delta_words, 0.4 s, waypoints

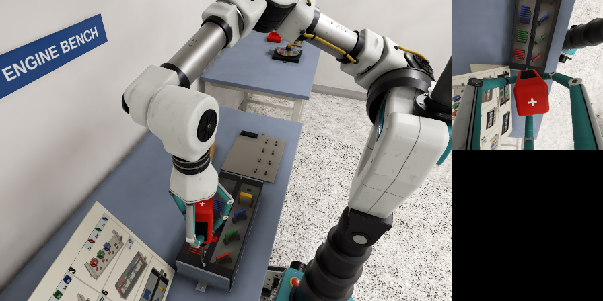R -44 519 332, 2 100 1, 77 -1 -64, 35, tips 0 -26 197, 28 12 199, -11 11 195. Base. Camera 741, 1 66 75, 100 -2 0

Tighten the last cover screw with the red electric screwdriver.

R left 2 down 6 near 5 tipaway 2 tipright 2 close 4t500538485i449467471m531476482 B500500500
